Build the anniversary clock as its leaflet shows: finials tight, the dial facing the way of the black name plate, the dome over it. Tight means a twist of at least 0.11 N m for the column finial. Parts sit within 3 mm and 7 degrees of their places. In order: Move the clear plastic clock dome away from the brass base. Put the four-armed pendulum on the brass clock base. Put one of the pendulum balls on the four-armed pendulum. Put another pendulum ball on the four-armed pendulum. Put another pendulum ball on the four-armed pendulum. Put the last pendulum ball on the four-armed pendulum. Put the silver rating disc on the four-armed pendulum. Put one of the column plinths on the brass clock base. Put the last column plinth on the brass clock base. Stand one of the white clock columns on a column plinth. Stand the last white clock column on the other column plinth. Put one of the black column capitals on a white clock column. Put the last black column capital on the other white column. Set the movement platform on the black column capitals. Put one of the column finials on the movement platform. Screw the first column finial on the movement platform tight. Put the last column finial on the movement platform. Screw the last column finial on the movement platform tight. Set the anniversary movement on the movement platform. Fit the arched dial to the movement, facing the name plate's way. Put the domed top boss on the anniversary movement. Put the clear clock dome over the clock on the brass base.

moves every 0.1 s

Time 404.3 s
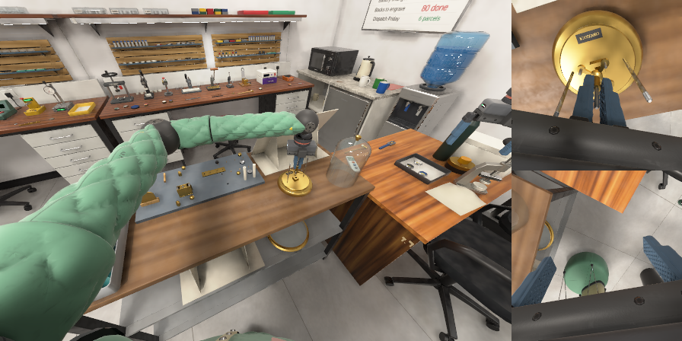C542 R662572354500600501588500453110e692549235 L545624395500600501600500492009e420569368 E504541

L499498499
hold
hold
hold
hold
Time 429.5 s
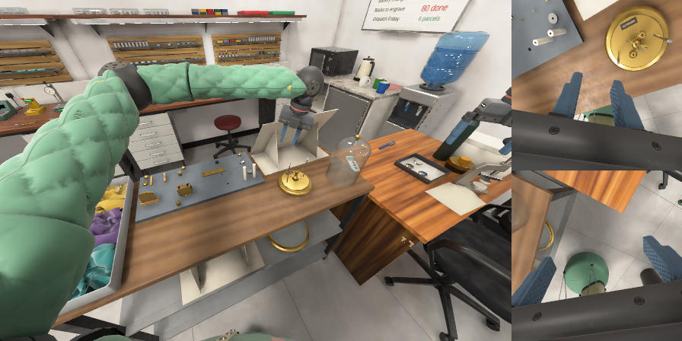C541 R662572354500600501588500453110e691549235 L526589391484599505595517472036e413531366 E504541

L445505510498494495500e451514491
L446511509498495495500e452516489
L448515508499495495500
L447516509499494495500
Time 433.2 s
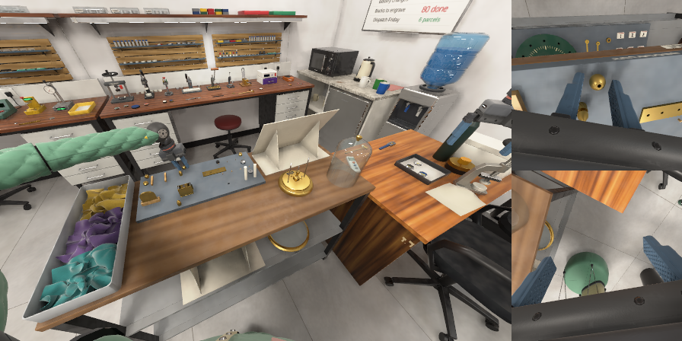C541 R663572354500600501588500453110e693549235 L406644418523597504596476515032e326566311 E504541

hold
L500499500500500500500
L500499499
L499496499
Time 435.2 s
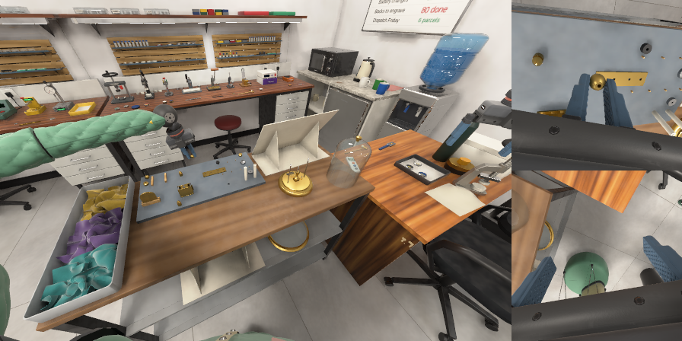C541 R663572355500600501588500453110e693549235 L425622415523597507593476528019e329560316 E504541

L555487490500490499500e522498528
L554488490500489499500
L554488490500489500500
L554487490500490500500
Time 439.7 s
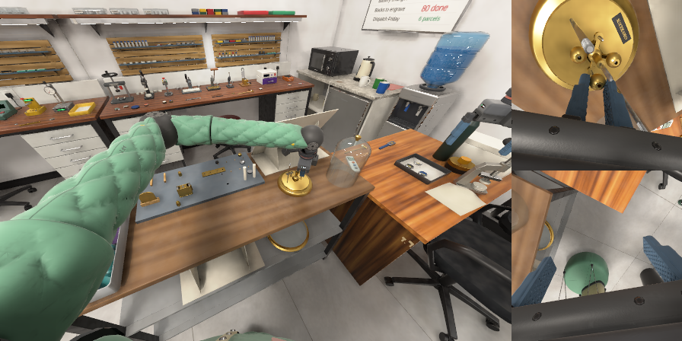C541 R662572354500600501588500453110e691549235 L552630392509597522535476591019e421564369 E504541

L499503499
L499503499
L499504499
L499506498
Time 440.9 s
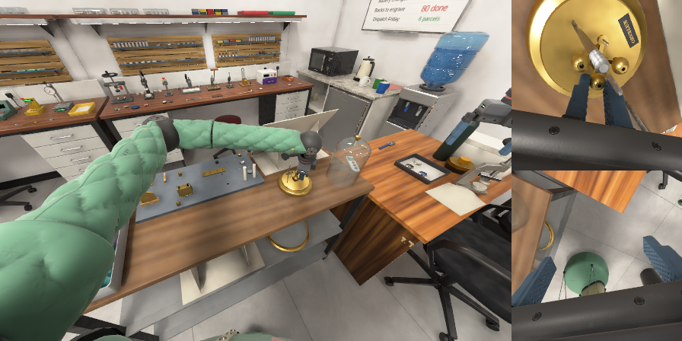C541 R662572354500600501588500453110e692549235 L552635392509597523535476591019e421566369 E504541

L499499499500500500511
hold
hold
L499496499
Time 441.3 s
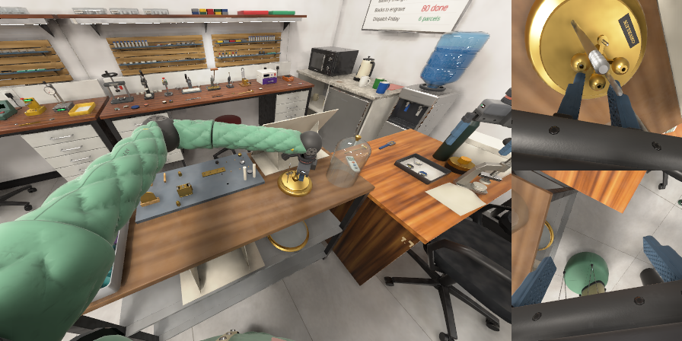C541 R662572354500600501588500453110e691549235 L552636392509597522535476591030e421567368 E504541

L499489499
L499478499
L499463499
L498451499
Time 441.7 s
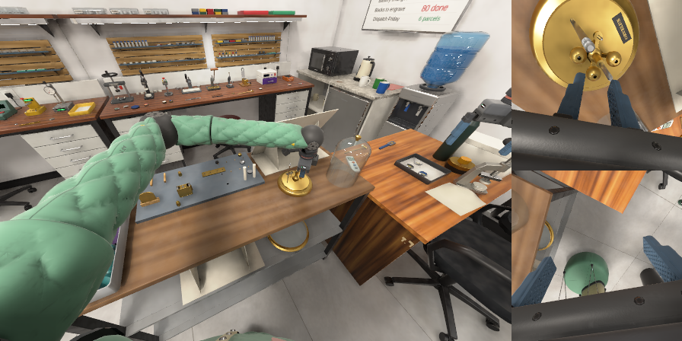C542 R662572354500600501588500453110e691549235 L552627392509597522535476591030e421562369 E504541

L492447499
L484449500499500501506
L468463501497500501500
L454477502496499501500
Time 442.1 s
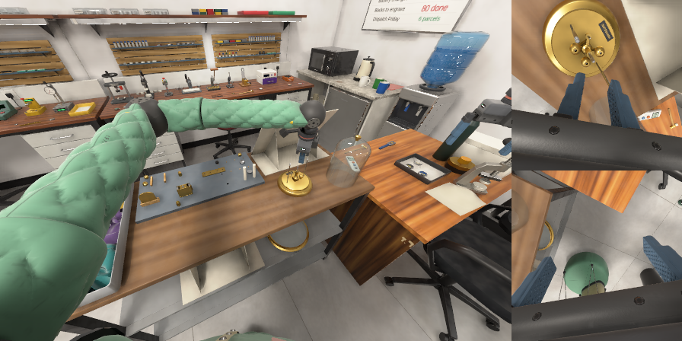C541 R662572354500600501588500453110e691549235 L545608392508597521535477591036e414552368 E504541

L445492503495499502500
L443499503496500502500e460501490
L445504502496500502500e459502488
L444506502496500502500
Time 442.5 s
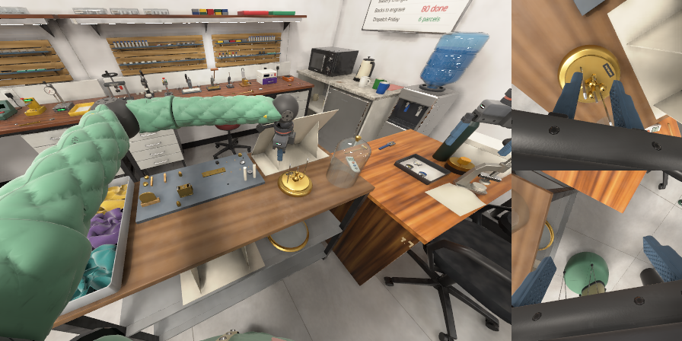C542 R662573354500600501588500453110e692549234 L526607394506598516535483592036e395552363 E504541

L444508502496500502500
L443507503496500501500
L443508502496500501500
L443508503496500502500
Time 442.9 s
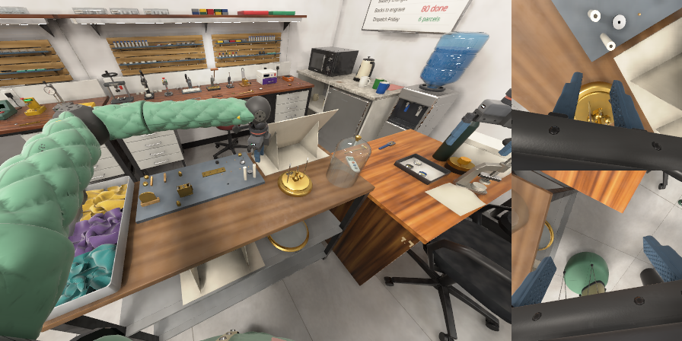C541 R662572354500600501588500453110e692549235 L500611395504599510536489593036e375554356 E504541

L443508503496500502500
L445507502496500502500e467503480
L445507502496500502500e468503479
L445507503496500501500e469503478
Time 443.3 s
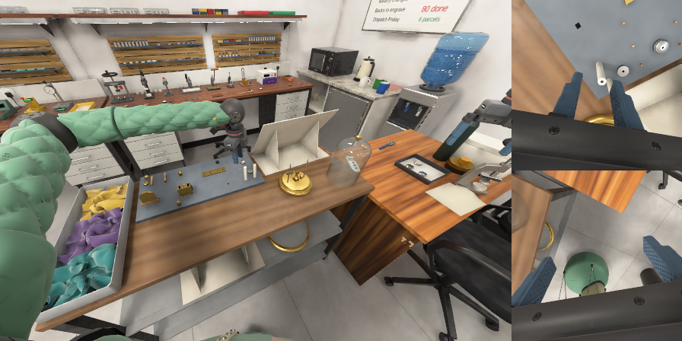C541 R663572354500600501588500453110e692549235 L477614397501600504536496593036e359555346 E504541

L444507503496500501500e470504477
L444507502496500502500e473504478
L444507503497500502500e475504478
L444508503497500502500e475504477
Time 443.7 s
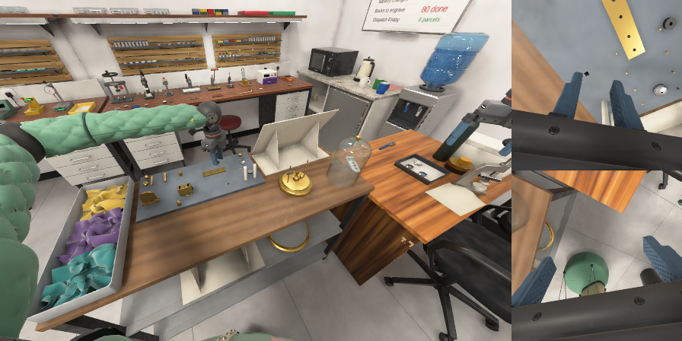C541 R663572354500600501588500453110e693549235 L454618399500600499536501593036e345556335 E504541

L444507502496500501500e478503478
L444508502496500501500e479503478
L445507502496500502500e483502481
L443507503496500502500e483503480
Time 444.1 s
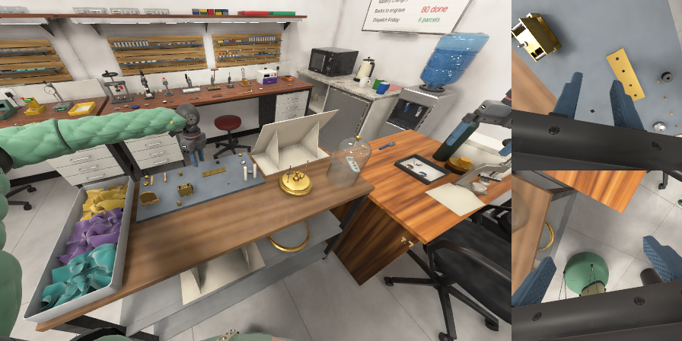C541 R663572354500600501588500453110e693549235 L431622400498600493536507593036e335557324 E504541

L443507503496500502500e484501481
Re499502508 L444508503497499502500
L445507502497500502500
L444506503497500501500
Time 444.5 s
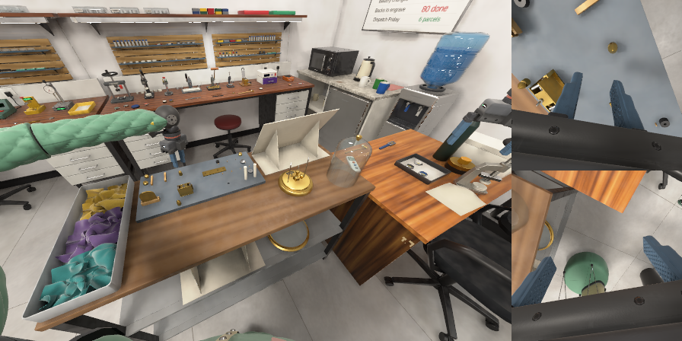C541 R663572354500600501588500453110e693549235 L408624402495599488536513593036e327556314 E504541

L444509502496500501500
L443508503496500502500
L444507503496500502500
L445508502497500502500
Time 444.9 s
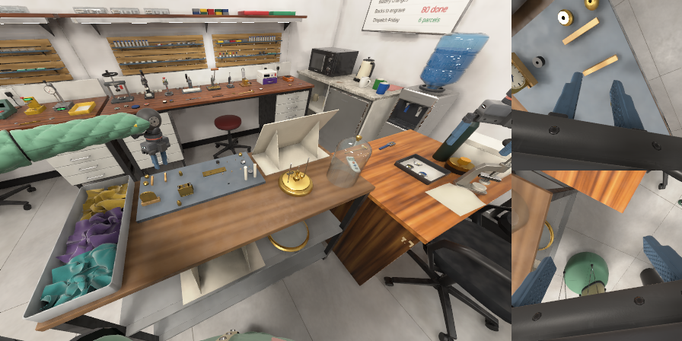C541 R663572355500600501588500453110e693549235 L385629404494598482535519592036e322557307 E504541

L447510501497500502500
L452512500497500502500
L468514498498500501500
L484513497e502501504
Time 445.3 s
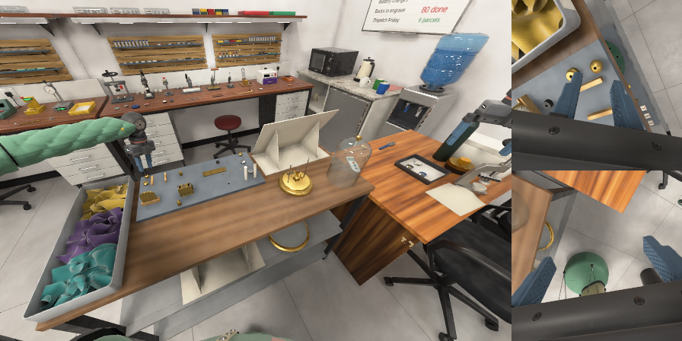C541 R663572355500600501588500453110e693549235 L366634405492597478535523591036e320559302 E504541

L495508498e503500505
L500501499
hold
L500499499500500500500
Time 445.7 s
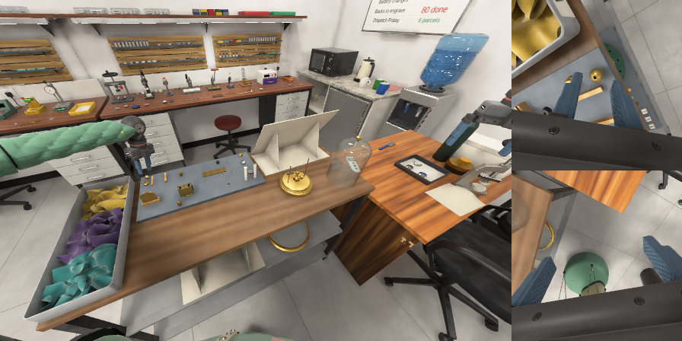C541 R663572355500600501588500453110e693549235 L365637404492597478535524591036e320559302 E504541

L499500499500500500494
L499504498
L499509497
L498513496
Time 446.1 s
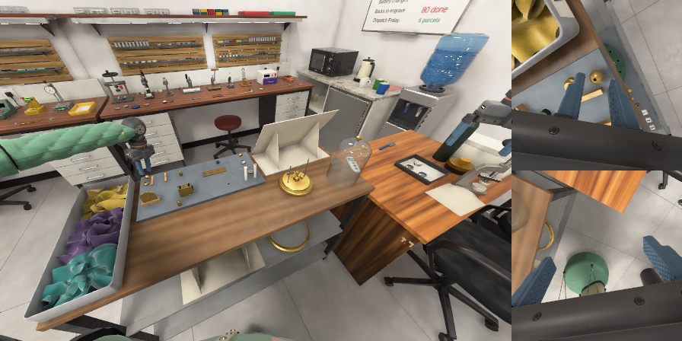C541 R663572355500600501588500453110e693549235 L365639404492597478535524591030e320559302 E504541

L498515496
L498512496
L499507497
L499503498
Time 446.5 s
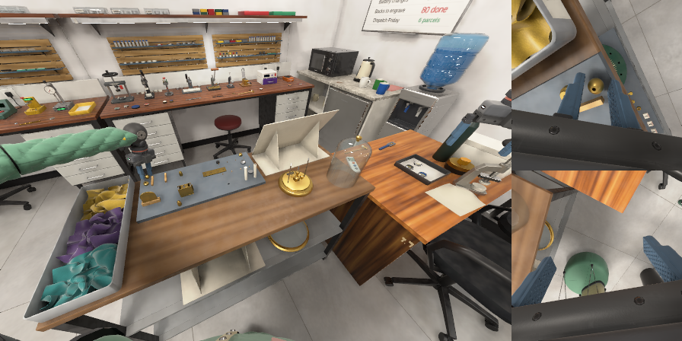C541 R663572355500600501588500453110e693549235 L364644403491597478535524591030e319561301 E504541

hold
hold
L500499499499500500481
hold
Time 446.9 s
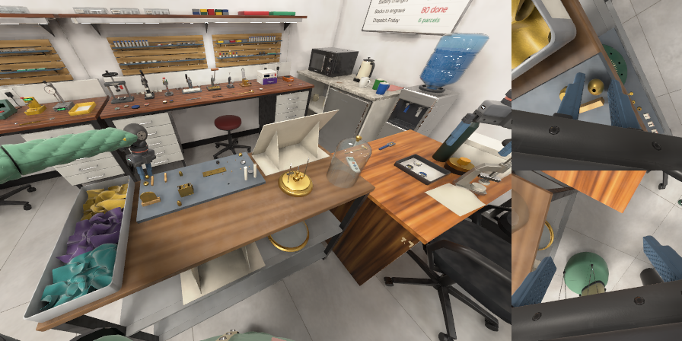C541 R663572355500600501588500453110e693549235 L364644403491597477535524591027e320561302 E504541

L500499499500500500500
hold
hold
hold
L499496499
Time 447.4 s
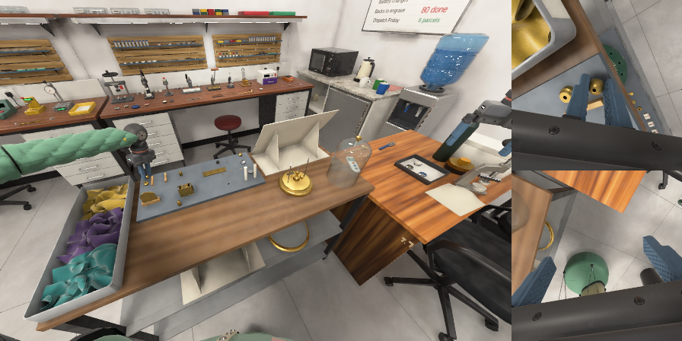C541 R663572355500600501588500453110e693549235 L365644403491597477535524591019e320561302 E504541

L499491499
L500482499
L500472499
L500468499
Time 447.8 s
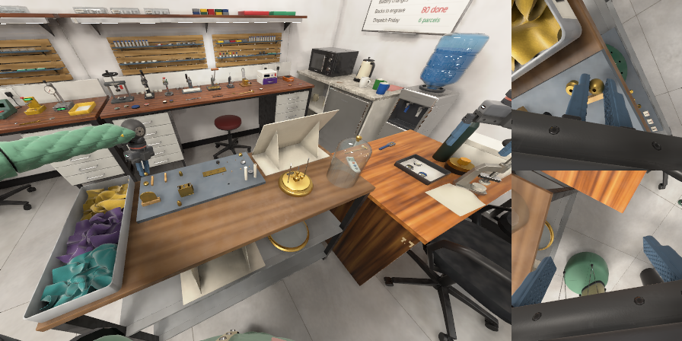C541 R663572355500600501588500453110e693549235 L365638402491597478535524591019e319560300 E504541

L499471499
L499480499
L499490499
hold
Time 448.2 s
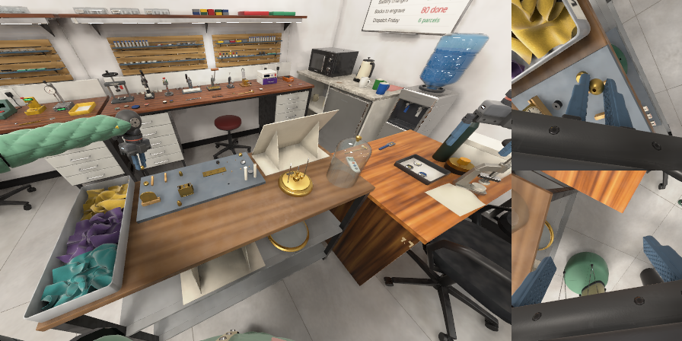C541 R663572355500600501588500453110e693549235 L364629403491597478535524591019e318558300 E504541

hold
hold
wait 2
L501499499
hold
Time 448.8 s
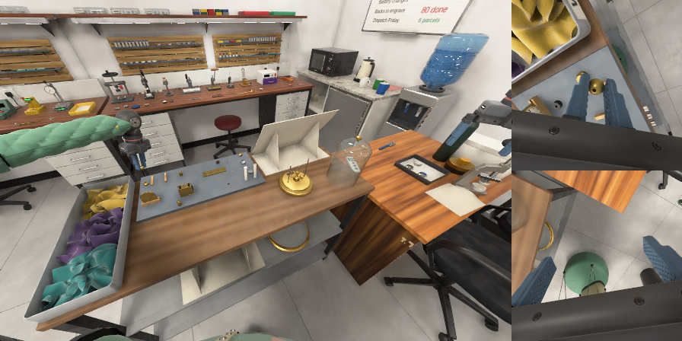C541 R663572355500600501588500453110e693549235 L365630403491597477535524591019e318558300 E504541

hold
hold
L508493496
L519487493
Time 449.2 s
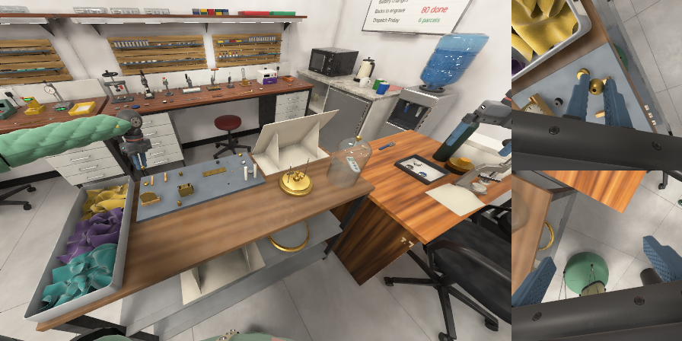C541 R663572355500600501588500453110e693549235 L367628402491597477535524591019e318558300 E504541

L535484490e506494512
L546486487
L552488486
L553489486
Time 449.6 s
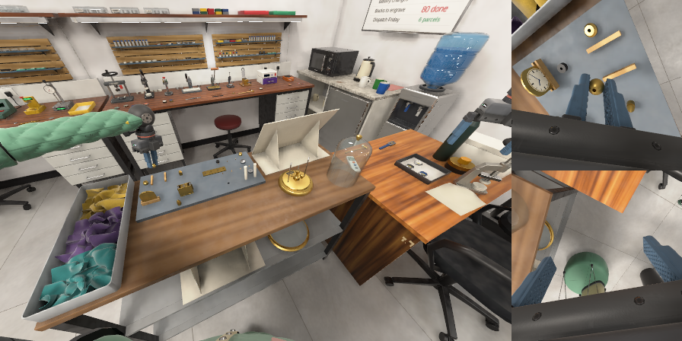C541 R663571355500600501588500453110e693549235 L386622397491597478535524591019e320555303 E504541

L552491486
L551491485
L553490485e517498526
L552491486e518496527
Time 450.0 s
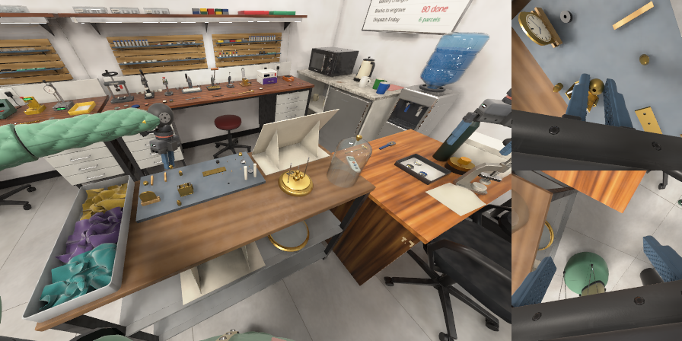C541 R663572355500600501588500453110e693549235 L408619391491597478535524591019e325555310 E504541

L553491486
L553491487
L551489489
L553490489
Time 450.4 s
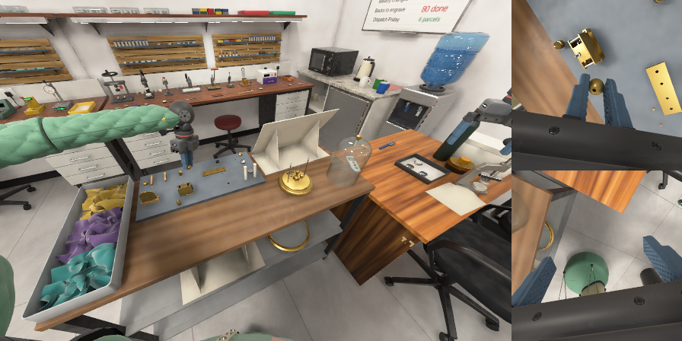C541 R663572355500600501588500453110e693549235 L430615386491597478535524591019e332554321 E504541

L552490492e530498534
L554490493e532496535
L554489495e536497536
L552491496e537501535
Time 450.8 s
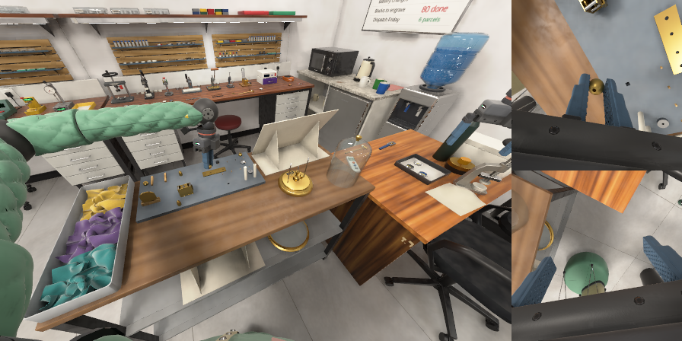C541 R663572354500600501588500453110e693549235 L453612383491597477535524591019e344553334 E504541

L553490498e540500534
L553490499e543497534
L553489501
L553489504
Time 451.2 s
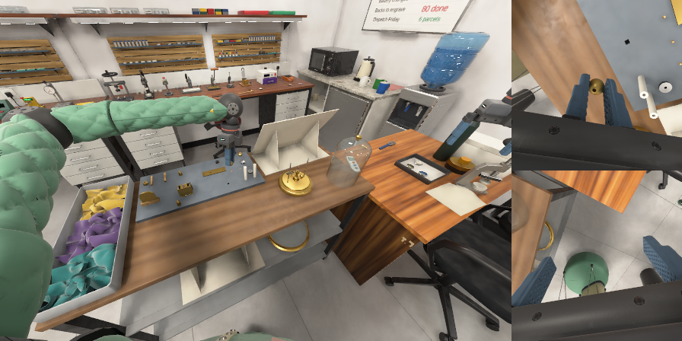C541 R663572354500600501588500453110e692549235 L475608383491597477535524591019e360551347 E504541

L554489505
L552489507
L551489509e552496526
L552489511e553494524
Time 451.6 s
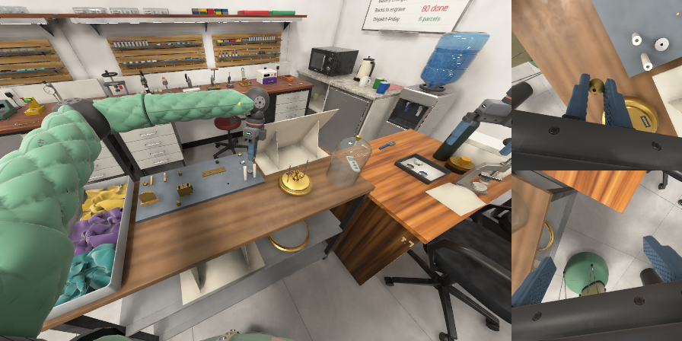C541 R663572354500600501588500453110e692549235 L498604387491597477535525591019e380550357 E504541

L552489511
L551490511
L552491511
L553494512
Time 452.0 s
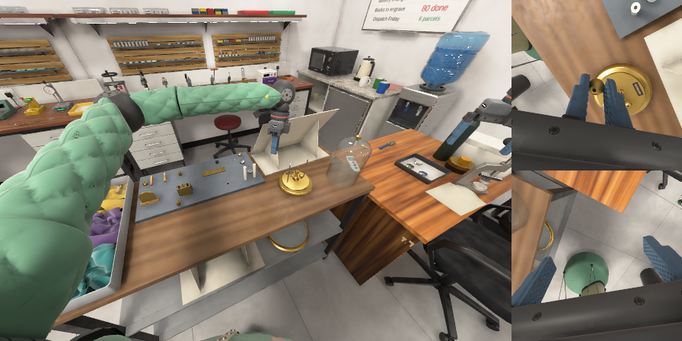C541 R662572354500600501588500453110e692549235 L520600392491597477535525590019e401547365 E504541

L550502511
L546512510
L534528507
L520542505
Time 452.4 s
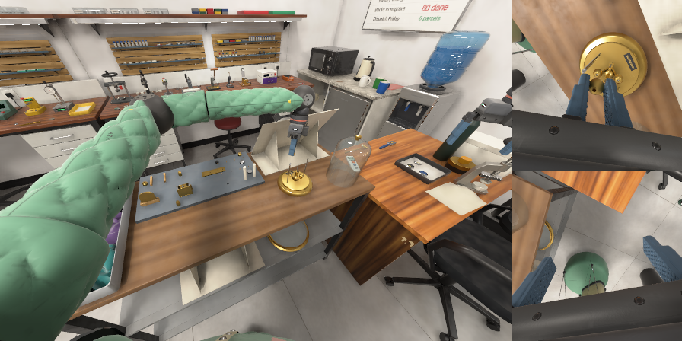C541 R662572354500600501588500453110e691549235 L537609396491597477535525590019e420551369 E504541

L506549502e518527502
L500549499e513526501
L498538499
L499523499
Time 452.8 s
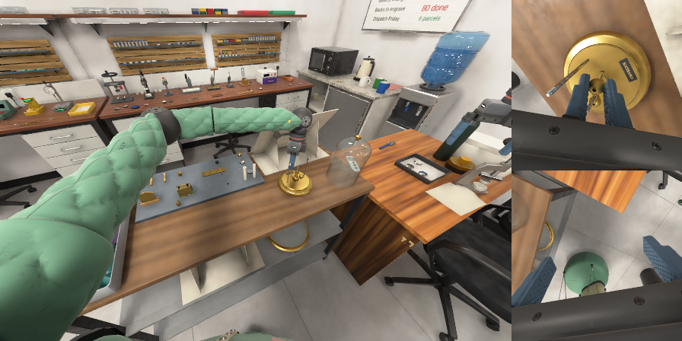C542 R662572354500600501588500453110e692549234 L539627396491597477535524591019e423560369 E504541

L499509499
hold
hold
hold
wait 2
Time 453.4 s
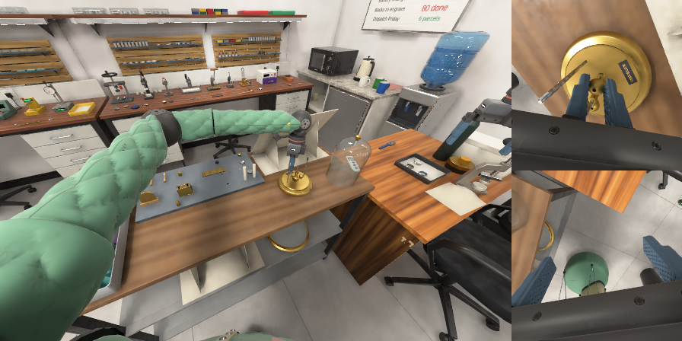C542 R662572354500600501588500453110e692549234 L539629396491597477535524591019e423562369 E504541

hold
hold
L498498500
hold
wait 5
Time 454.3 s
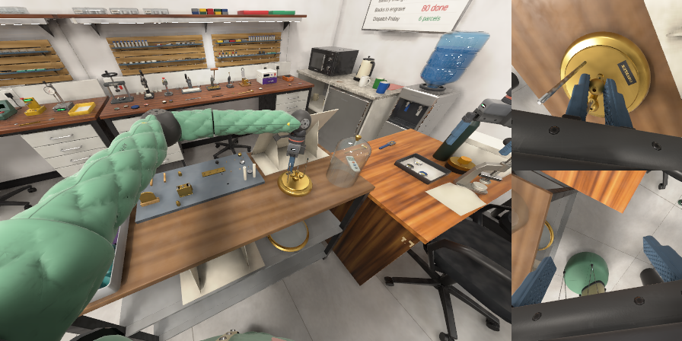C542 R662572354500600501588500453110e692549234 L538629397491597477535524591019e423561369 E504541

L501500497
L502502496
L502503496
L500503498
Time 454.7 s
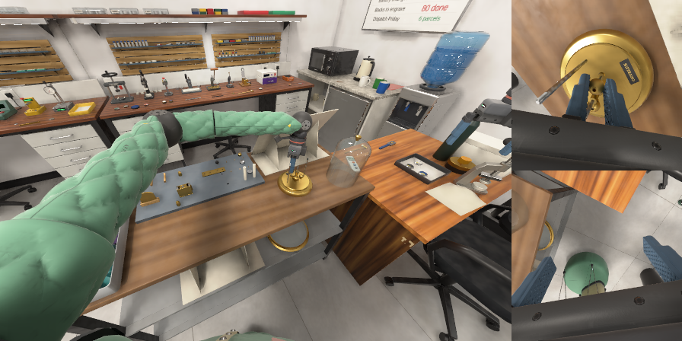C542 R662572354500600501588500453110e691549234 L539630396491597477535524591019e423562369 E504541

L499503498
L499503499
L499503499
L499504499
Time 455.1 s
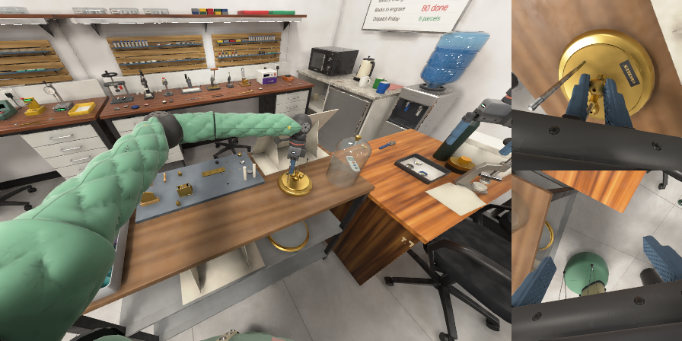C542 R662572354500600501588500453110e692549234 L539632395491597477535524591019e424563369 E504541

L499505499
L499506499
L499505499
L499504499
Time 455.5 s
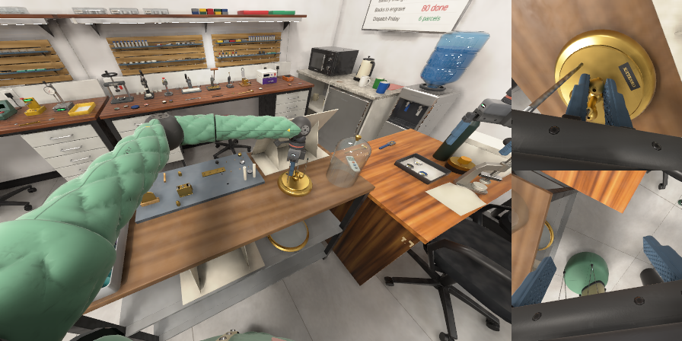C542 R662572354500600501588500453110e691549234 L539635396491597477535524591019e424565369 E504541

hold
hold
hold
L499499499500500500514
L499499499500500500511
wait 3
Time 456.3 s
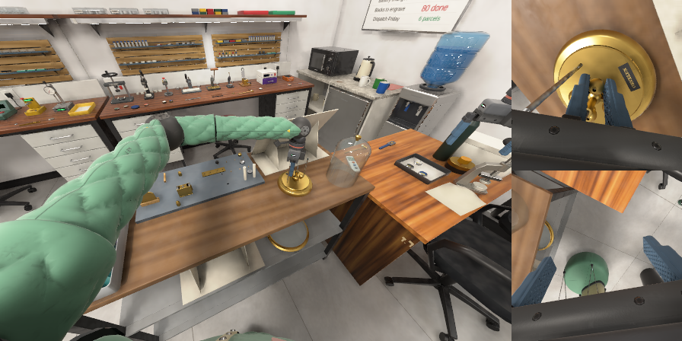C541 R662572354500600501588500453110e692549235 L539636396491597477535524591019e424565369 E504541

hold
hold
hold
L499496499
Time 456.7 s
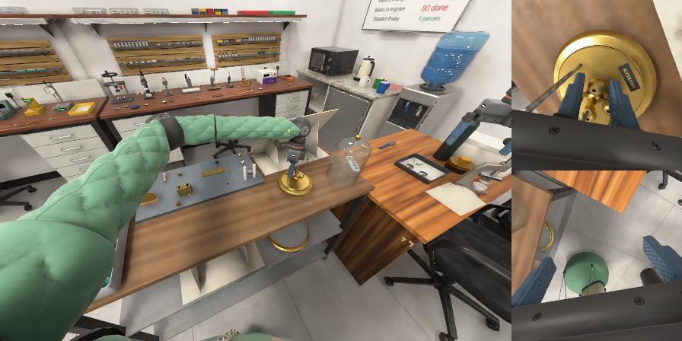C542 R662572354500600501588500453110e691549234 L539636396491597477535524591030e424565369 E504541

L499489499
L499479499
L499464499
L498452499
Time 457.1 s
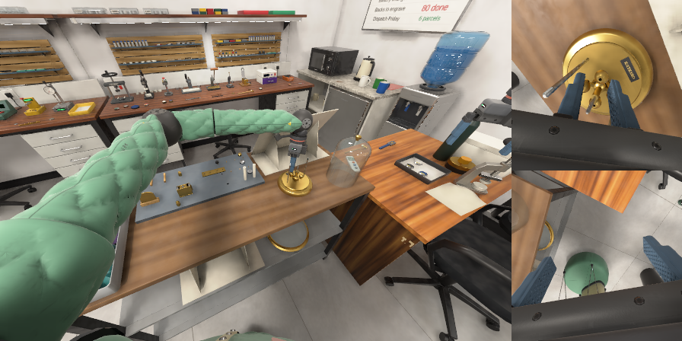C542 R662572354500600501588500453110e692549234 L539625395491597477535524591030e423561369 E504541

L496446500501502500500
L492447501501504500512
L485449503502506499500
L477451506502508499500
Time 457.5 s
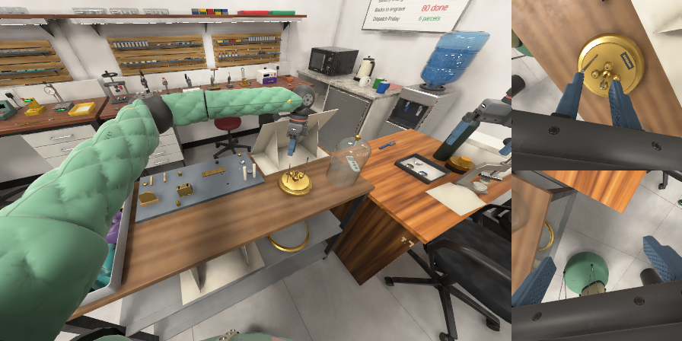C541 R662572354500600501588500453110e691549235 L535604397491598480541522589042e420550369 E504541

L470455508502511498500
L464457510503512498500
L462460511503512498500
L460461511503513498500e476481493
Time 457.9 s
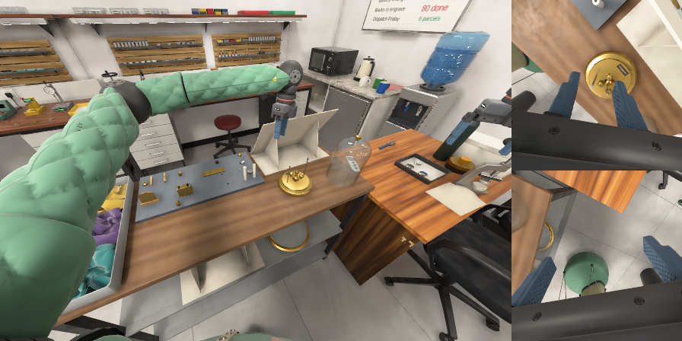C542 R662572354500600501588500453110e692549235 L521587402491599486556517581042e408541366 E504541

L460465511503513498500
L457466512504514498500
L457474512504515497500
L457484512504517496500
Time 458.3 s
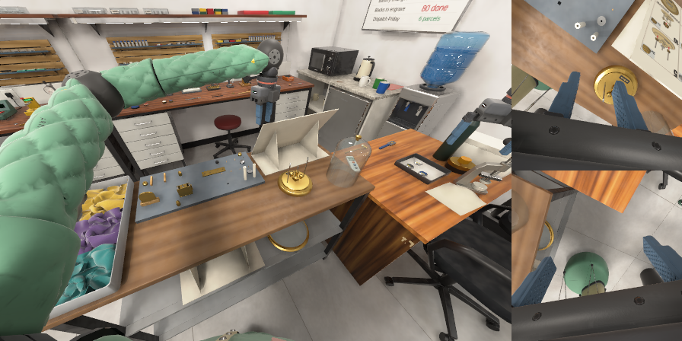C541 R662572354500600501588500453110e692549235 L504574407493600493573510568042e393535362 E504541

L462504511503517496500
L468521509503517496500
L477539506503516497500
L486547504502514497500e488526497
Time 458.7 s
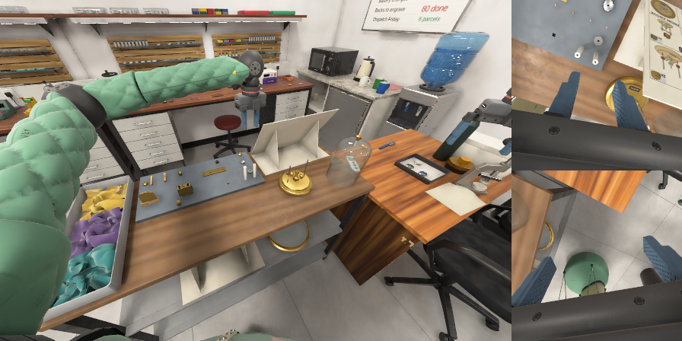C541 R663572354500600501588500453110e692549235 L493585411497600499587503549042e381541358 E504541

L492553502501511497500
L496553500501508498500
L498553499
L499551499501501499500
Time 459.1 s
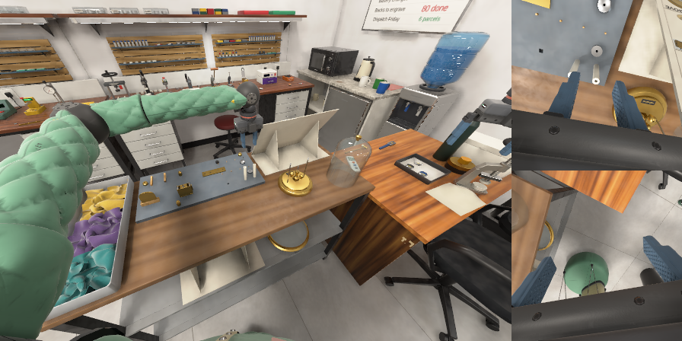C541 R663572354500600501588500453110e692549234 L491608412499600500591501541042e377552356 E504541

L499552499
L499552499
L499551499
L499548498e508522502
